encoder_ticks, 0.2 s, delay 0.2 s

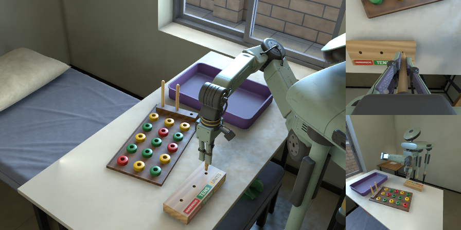R joints 20 109 -70 133 -63 90 -87, 419 250 119, 0 0 -100, 40 -91 0, 11. Torso joints 577. Base. Camera -376 884 1065, 67 -42 -61, -51 -86 2
2280,3289,1251,3566,1337,3077,1055,11,577,0,0,2048

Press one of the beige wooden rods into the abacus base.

2277,3287,1243,3574,1330,3070,1062,0,577,0,0,2048
